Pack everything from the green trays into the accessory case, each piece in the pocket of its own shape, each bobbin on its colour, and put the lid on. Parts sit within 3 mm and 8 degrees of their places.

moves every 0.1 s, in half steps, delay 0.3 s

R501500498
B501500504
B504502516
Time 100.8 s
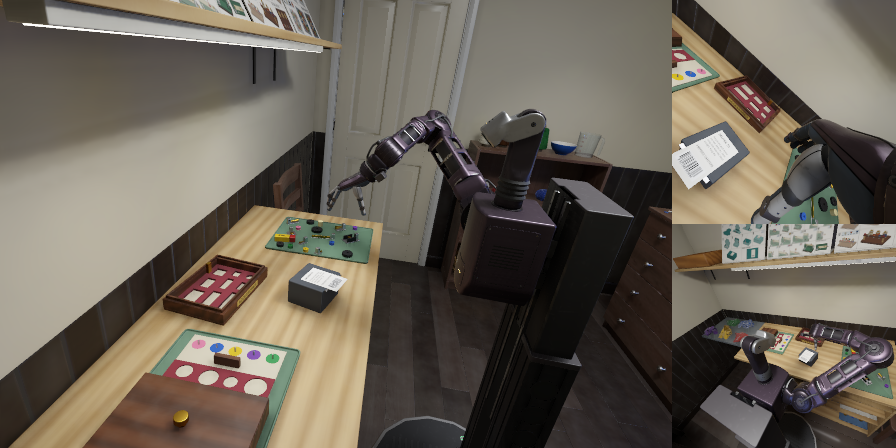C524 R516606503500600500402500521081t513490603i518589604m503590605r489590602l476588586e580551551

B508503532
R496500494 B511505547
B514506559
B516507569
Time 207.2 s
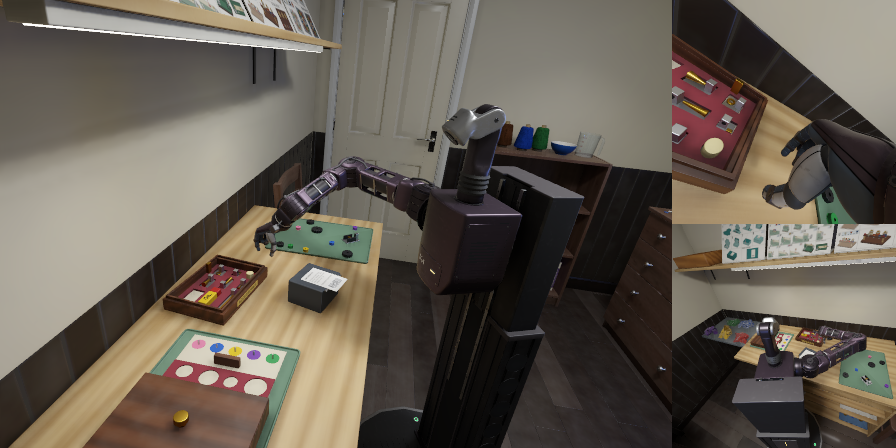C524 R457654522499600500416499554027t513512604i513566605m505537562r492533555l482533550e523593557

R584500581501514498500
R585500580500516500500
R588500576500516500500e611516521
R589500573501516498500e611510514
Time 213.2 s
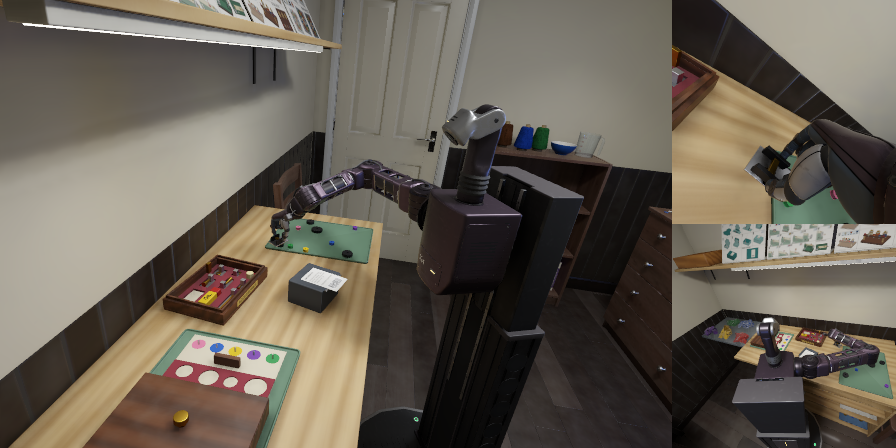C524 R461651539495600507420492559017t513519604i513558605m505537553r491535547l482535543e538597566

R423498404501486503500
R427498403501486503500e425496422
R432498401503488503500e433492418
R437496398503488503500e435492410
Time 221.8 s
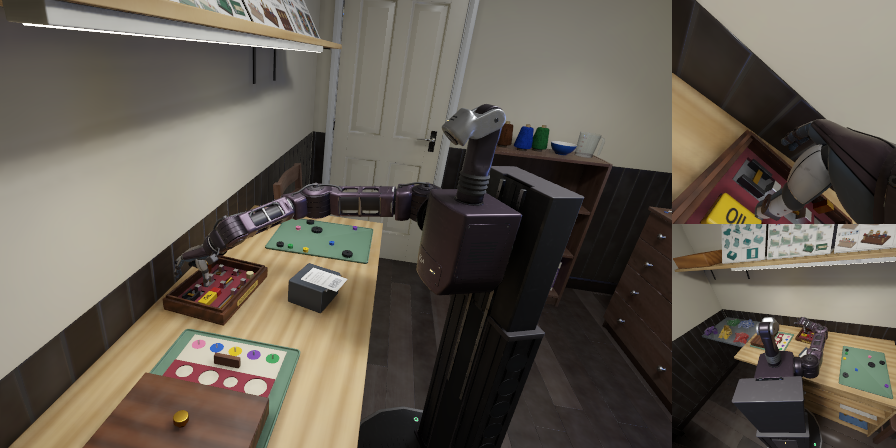C524 R414653471487599503404487525066t512501605i520579606m505581605r492534555l482533550e494603507

R537498447501458496500i500488500m500488500
R539500446501458496500t500503500i500495500m500490500
R538500445501458496500t500502500i500495500m500495500
R538500445501458496500t500499500i500498500m500499500
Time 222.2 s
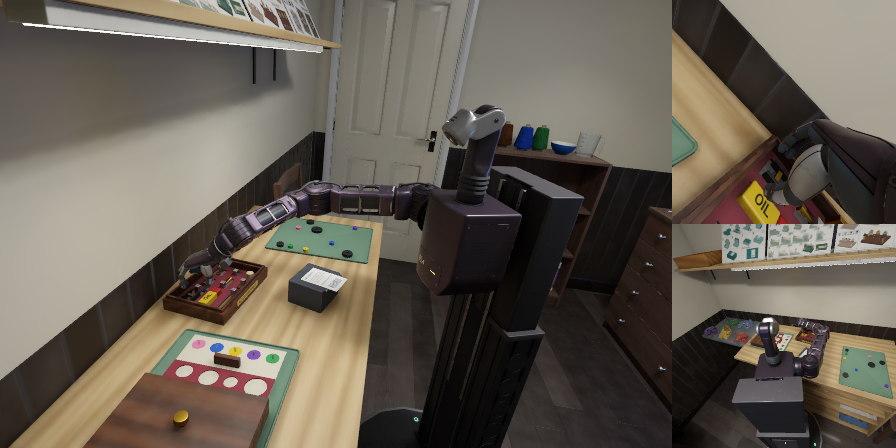C524 R420653461489599502401489500037t512517604i520566605m505567605r492534555l482533550e495601509

R538498445503456497500t501505499i500495499m500498499r500500499l500500499e501494498
R538498445503456497500t500501500i500499500r500499500l501500500e497492490
R535498446501458496500t501506499i500497499m500496499r500500499l500500499e496494486
R538498445501458496500t500501500i500499500m500499500r500500501l500500501
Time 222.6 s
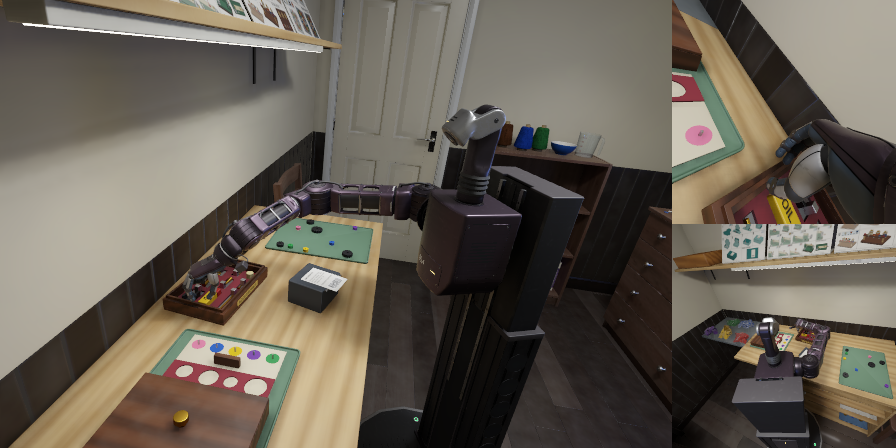C524 R427653451491600500404491472025t512521604i520559605m505559605r492534555l482533550e495602510

R538498445501458498500t500499500i500500501m500500501
R538500445501458496500i500501501
R536500445501458496500
R535498446501458496500
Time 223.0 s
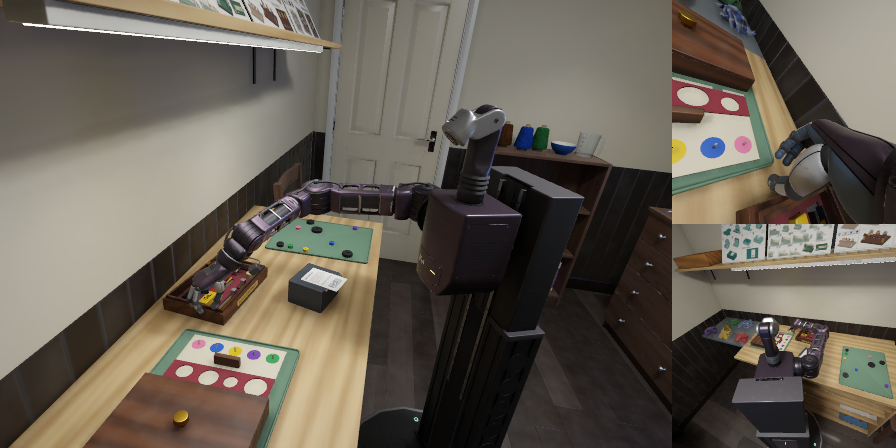C524 R434653440493600499417494445018t513525604i520556605m505555604r492534555l482533549e494600508

R537498447501458496500
R535500453503458497500
R533500452503458497500
R529500457503458499500
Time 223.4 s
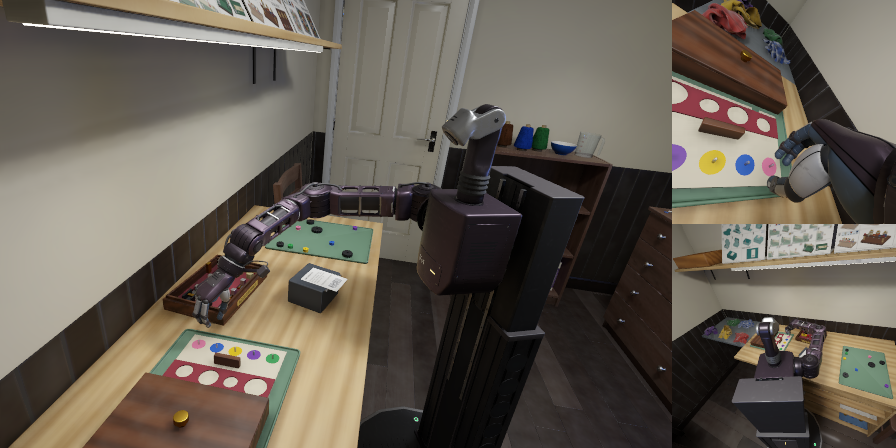C524 R440653429496600499436496423021t513523604i520557606m505556605r492534556l482533550e494602503

R526500460501458498500
R525502464501460496500
R525504464501468496500
R525508464503478499500
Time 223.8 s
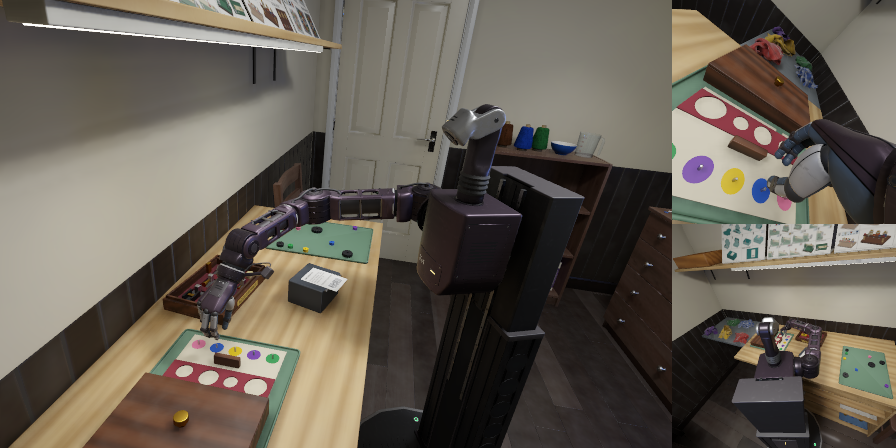C524 R447653420498600500460499408021t513523604i520557606m505556605r492534556l482533550e494604496

R520508473502488501500
R511508485
hold
R503504499
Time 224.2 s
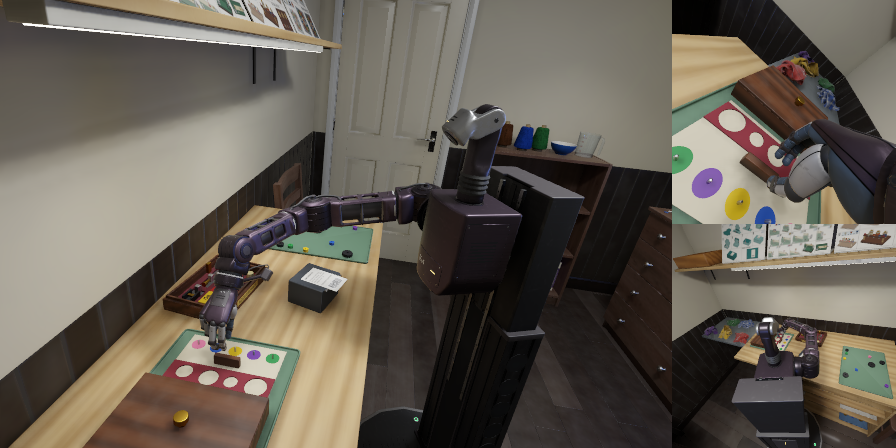C524 R451654413500600500481500402021t513523604i520557606m505556605r492534556l482533550e494606488

hold
hold
hold
R502518501
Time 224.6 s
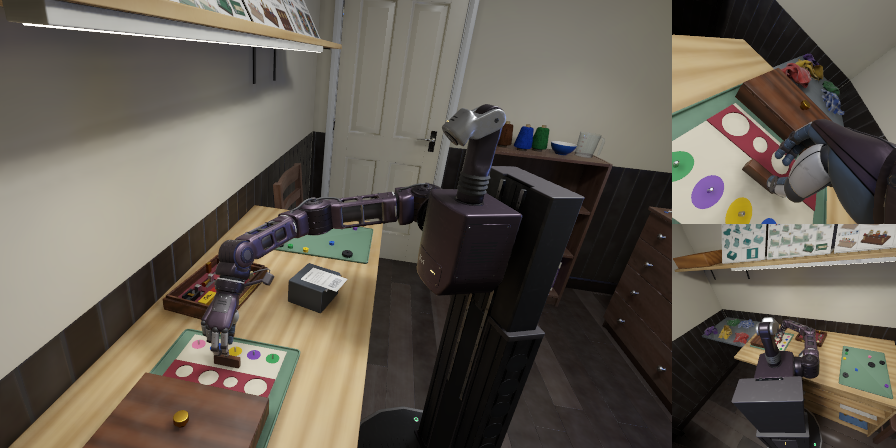C524 R452656412500600501483501401021t513523604i520557606m505556605r492534556l482533550e495607487

R502534501i500498500e504512499
R502544501t500505499i500496499m500497499r500500499l501500499
R501536498t500502501i500497500m500497500r500500499l501500500
R503524499t500507499i500496499m500496499l500500499
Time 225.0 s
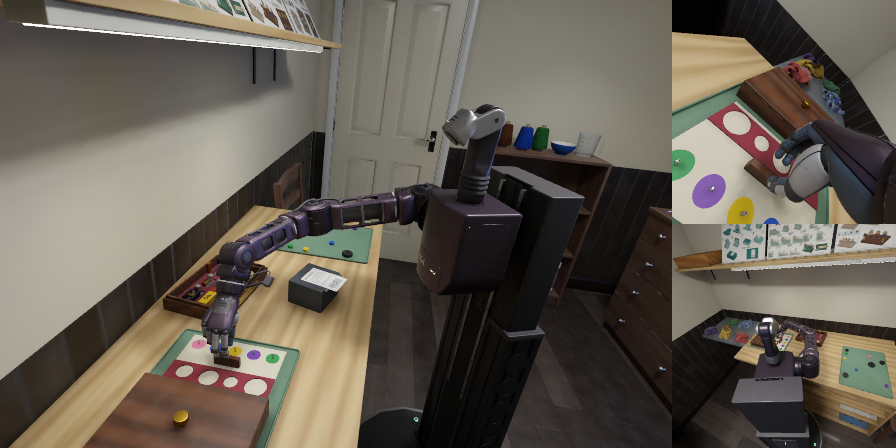C524 R452658412500600501483501401021t513523604i520557606m505556605r492534556l482533550e495608487

Rt500500501i501500500m500499500r500500501l500500501
Ri500501500
Rt500503500i500496500m500496500
hold
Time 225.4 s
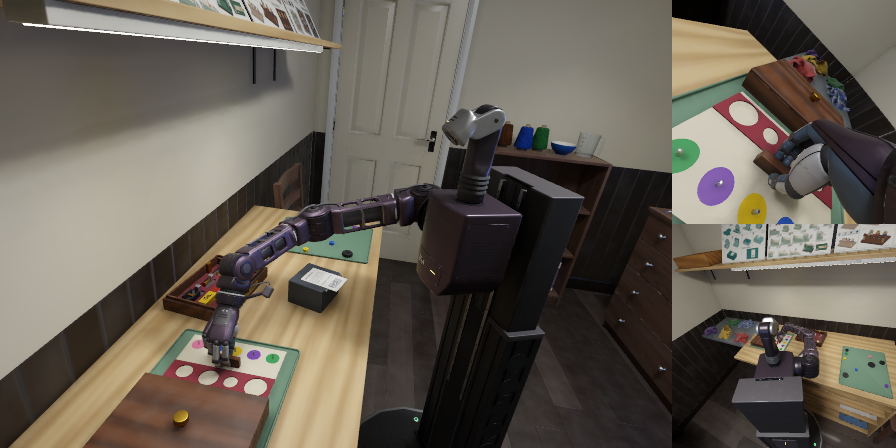C524 R452665412500600501483501401013t513527604i520552605m505553605r492534555l482533550e496611485

Rt500505500i500495500m500496500l500500499
Rt500501500i500499500m501500500r500500499
Rt501508497i499496498m500497498r500500498
Rt502516494i498493497m500493497r500500497l501500498
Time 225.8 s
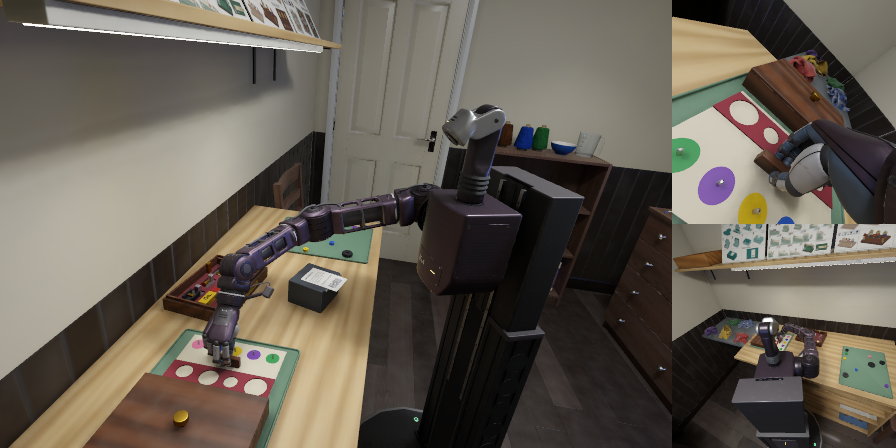C524 R452665412500600501483501401010t513528605i520550606m505550605r492534556l482533551e496611485

R503496499498502499500t502520492i498490496m499491496
R503480499498506499500r500500497l501500498
R503460499499510502500m499491496l501500498
R502440501501520503500r500500498
R501428504499532502500r500500498l500500498
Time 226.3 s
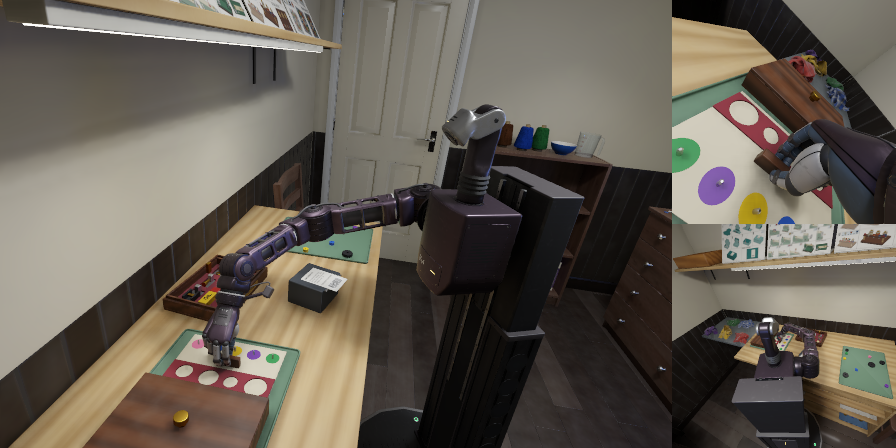C524 R452664412500600500482500402007t513530604i520550605m505550605r492534553l483533548e496611486

R496430518499538502500r500500498l500500498
R492438531499540502500e494448542
R488454542499540502500i498490496r500500498l500501498e495454545
R487468544499540502500e498462544
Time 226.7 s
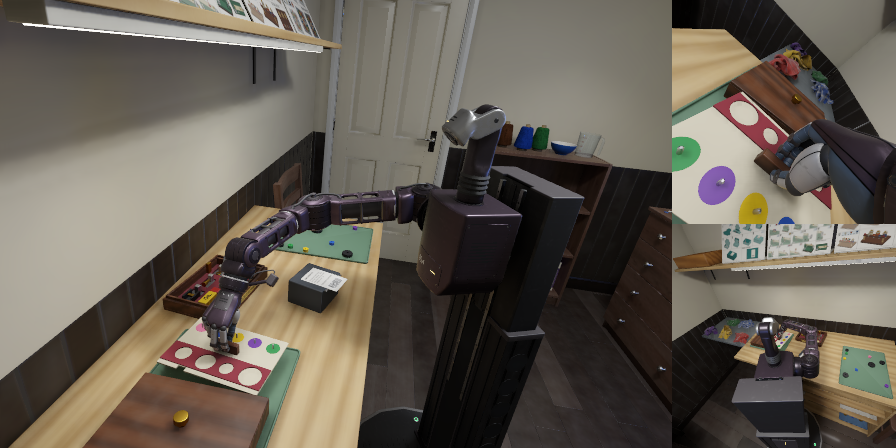C524 R452653413499600500467500406007t513530604i520550605m505550605r492534551l483533546e494605490

R486482552500540500500
R483482557500540500500
R482492566499540502500r500501499l500501499
R479494569499540502500
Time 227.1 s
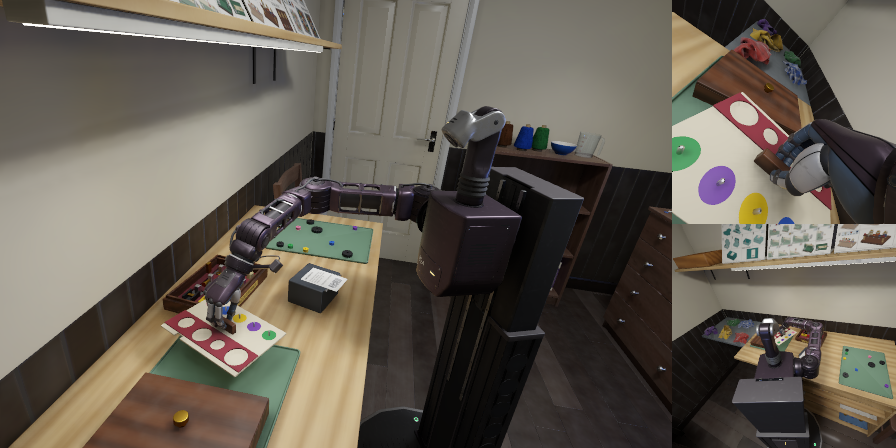C524 R449645421497600500443499418007t513530604i519550605m505550605r492533549l482534544e493596499

R477498573499540502500
R477498575501540503500
R478500577501540503500r499501499l500501500e509490541
R478498577501540503500
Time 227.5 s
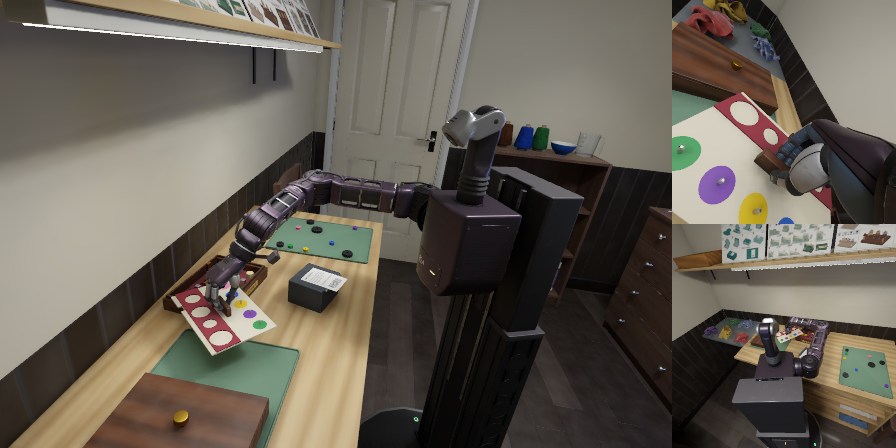C524 R445643434497600500423498437007t513530604i519550605m505550605r492534548l482534543e494593508

R477498575499538502500
R477498575499538502500
R476498576499540502500
R477498575501540503500
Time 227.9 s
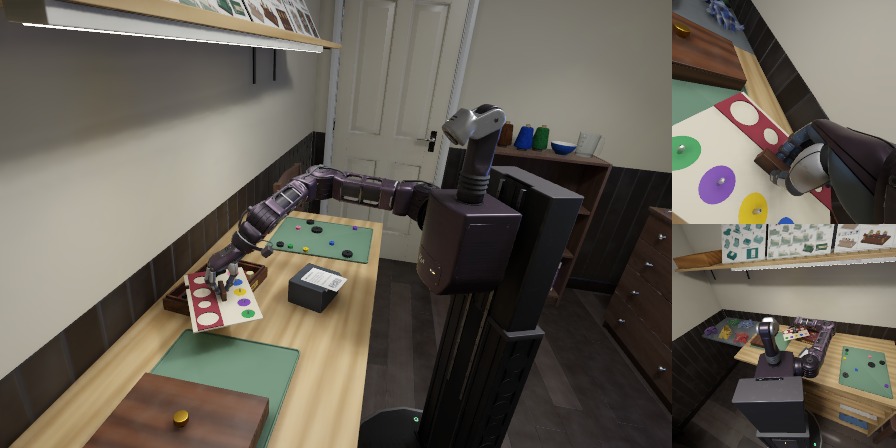C524 R440643450495600501408496460007t513530604i519550605m505550605r491535547l482535543e496592517

R477498573502540501500
R479498569501540503500e507498517
R481500561499540502500e503496510
R483502556501540503500
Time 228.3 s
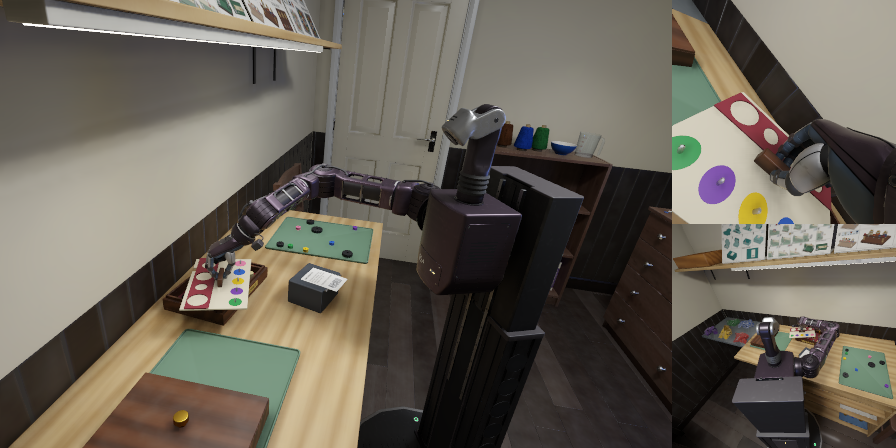C524 R435644465495600502401495486007t513530604i519550605m505550605r491535547l482535543e498593523

R483508556501538503500
R486518554501532503500
R489524539499522502500
R496528518500514500500
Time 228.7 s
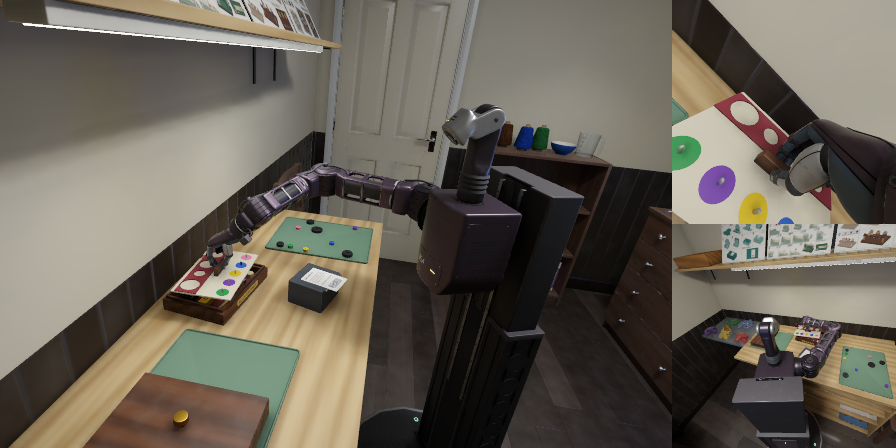C524 R431644478495600504401494514007t513530604i519550605m505550605r491535547l482535543e499592526

R501520503
R503510499
R503502499
R503500499
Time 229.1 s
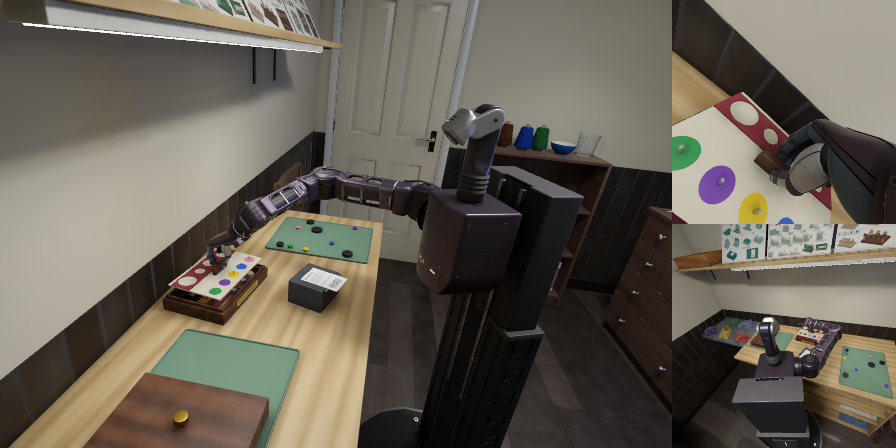C524 R429649484495600504404494528007t513530604i519550605m505550605r491535547l482535543e499595526

R503500499
hold
hold
hold
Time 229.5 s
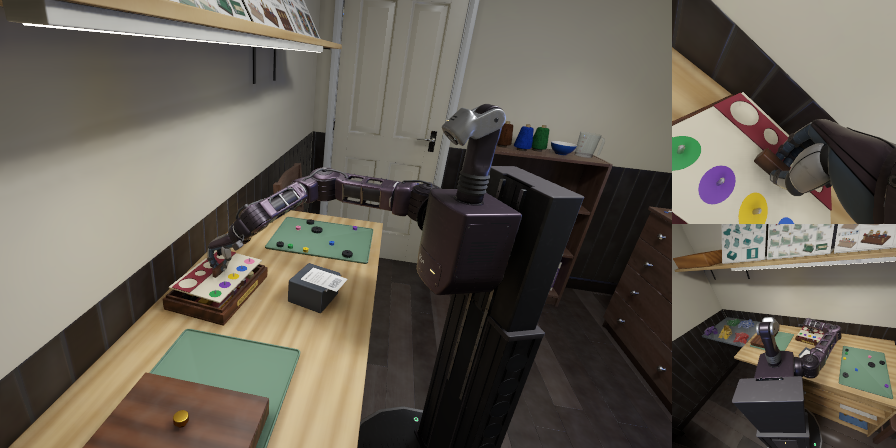C524 R429651485495600504404494528007t513530604i519550605m505550605r491535547l482535543e499596526

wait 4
R503508497501498503500
R504516495503498503500
R506516496503498503500
R504510495
R506504496
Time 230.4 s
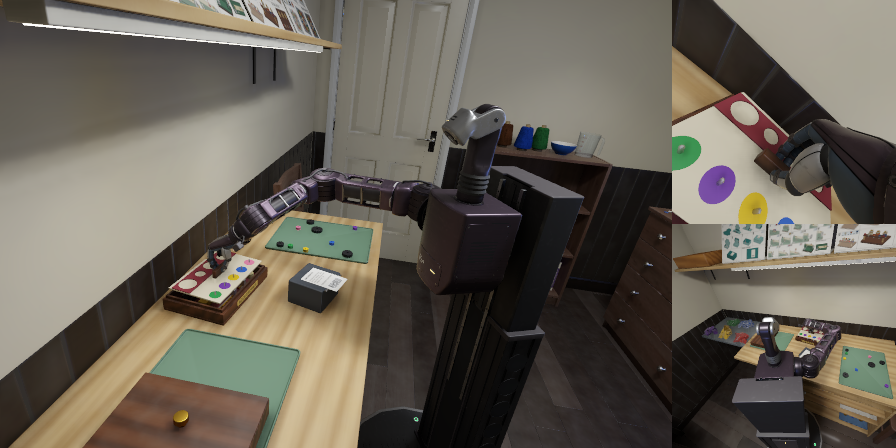C524 R429652484494600505404493527007t513530604i519550605m505550605r491535547l482535543e499596526

R507500492
hold
R504498493
R503502497501500498500
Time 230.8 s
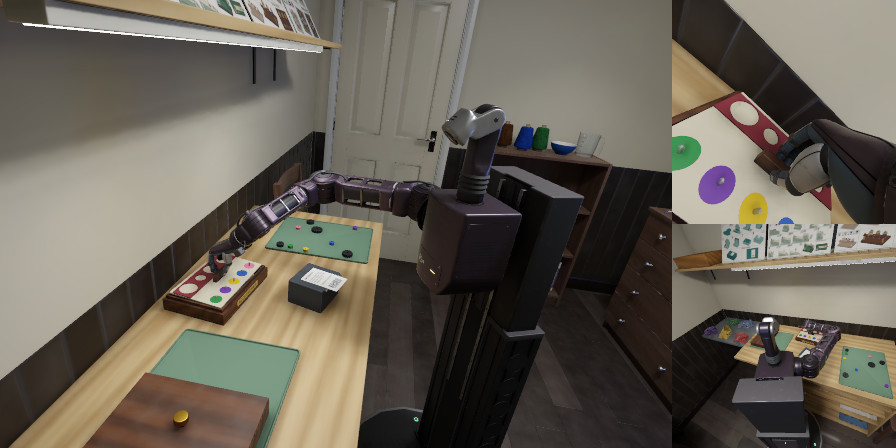C524 R429654484493600506404492526007t513530604i519550605m505550605r491535547l482535543e499598525

R503504499499500497500t501518493i499491497m500490495r500501500
R500506500497500497500
R500504500495500496500
R499504502
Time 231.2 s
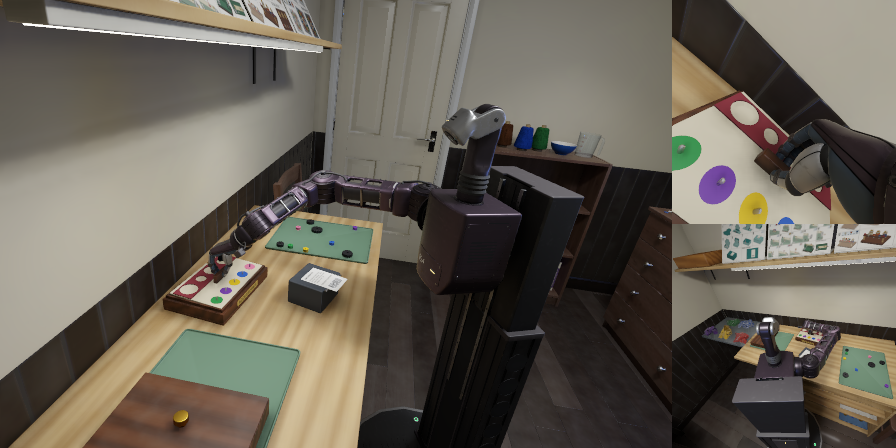C524 R429655483494600506404493526007t513530604i519550605m505550605r491535547l482535543e499598525

R501502503496500499500
hold
hold
hold
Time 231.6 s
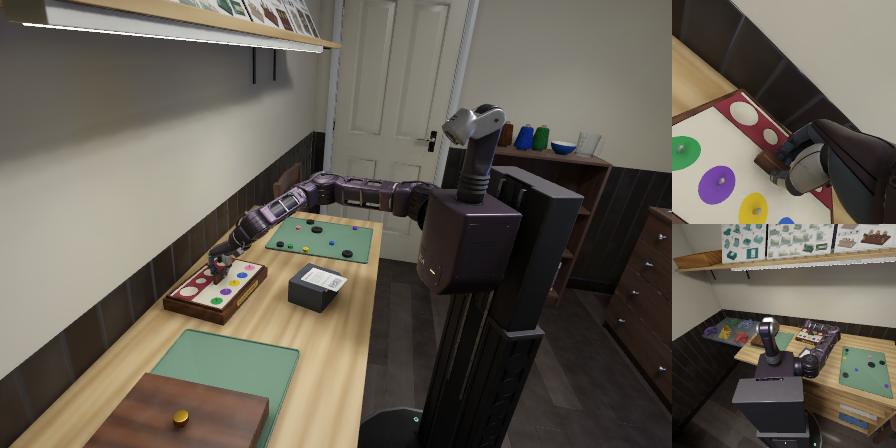C524 R429656483496600503404495526007t513530604i520550605m506550605r491536547l482535543e499599525

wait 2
R502498501
Rt501514495i499493498m499492496
Rt500505499i500498500m499497499
Rt500499500i500501500m500501500
Rt500497500i500503500m500503500
Rt500496500i500504500m501504500
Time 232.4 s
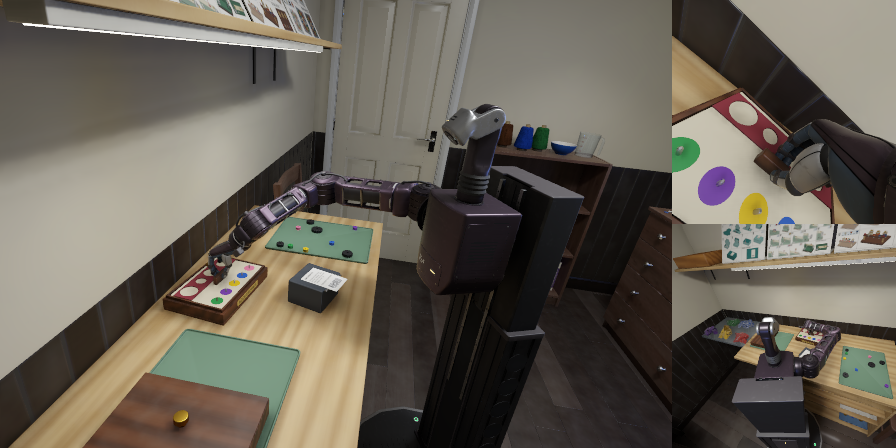C524 R429656484496600502404496527008t513530604i520550605m506550605r491536547l482535543e499599526

Ri500503500
Rm500502500r500499501l500499501
Rr500499504l500500502
Rt500499500r500499503l500499503
R501488498m499500500r500499505l501498505e497488497
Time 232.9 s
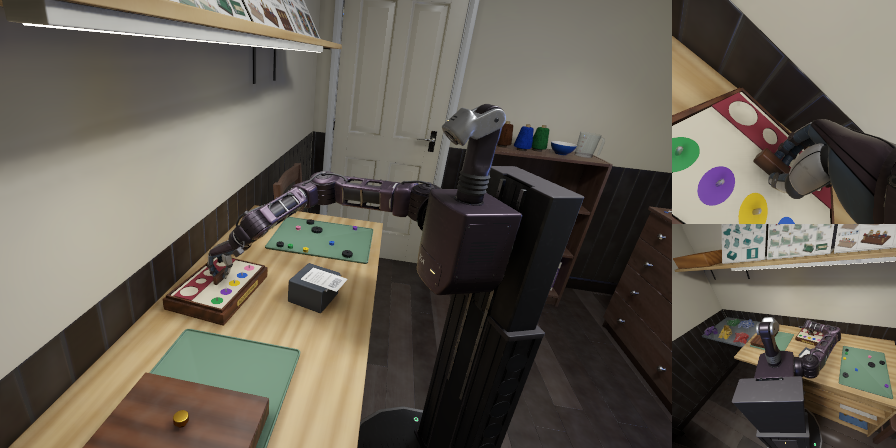C524 R429656484496600502404496527015t513526604i520554606m506554605r491536547l482535543e499599526

R503478499t500499500r500499504
R503478497r500499504l500500502
Rl500500501
Rr500500502l500500501
